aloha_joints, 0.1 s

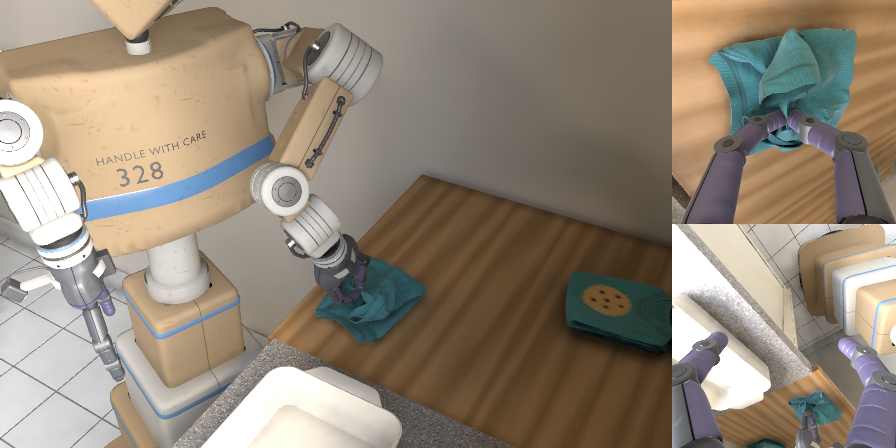R joints 138 37 -120 125 -60 28 15, 330 -219 1085, 4 14 -99, -96 28 0, 106, tips 0 -62 146, 0 61 146. L joints 114 -13 -133 90 -72 34 105, 341 186 961, -13 47 -87, -24 84 49, 0, tips 0 10 145, 0 -5 147. Torso joints 542. Base. Camera 1015 -357 1720, -65 48 -58, 60 80 0
[1.997, -0.230, -2.327, 1.570, -1.254, 0.600, 1.836, 0.00, 0.000, 0.010, 0.145, 0.000, -0.005, 0.147, 2.406, 0.639, -2.101, 2.189, -1.043, 0.485, 0.263, 0.84, 0.000, -0.062, 0.146, 0.000, 0.061, 0.146, 0.542, 0.000, 0.000, 0.000]

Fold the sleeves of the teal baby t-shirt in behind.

[1.977, -0.226, -2.326, 1.556, -1.237, 0.582, 1.839, 0.00, 0.000, -0.022, 0.125, 0.000, 0.039, 0.109, 2.406, 0.639, -2.101, 2.189, -1.043, 0.485, 0.263, 0.84, 0.000, -0.062, 0.146, 0.000, 0.061, 0.147, 0.542, 0.000, 0.000, 0.000]
